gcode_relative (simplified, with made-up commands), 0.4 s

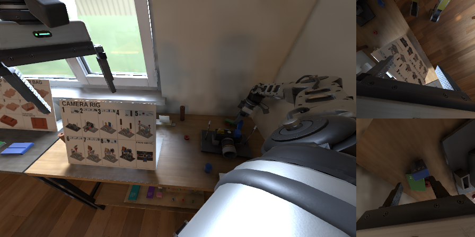R 292 -690 50, 21 13 -97, -34 94 6, 69. L 401 -40 410, 0 0 -100, 0 100 0, 110. Base. Head -40 41. Camera 104 -54 537, 58 -48 -66, -64 -76 0

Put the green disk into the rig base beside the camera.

T1 G91 G1 X6.8 Y3.3 Z-29.2 A-0.7 B0.4 C-0.5 S69.3
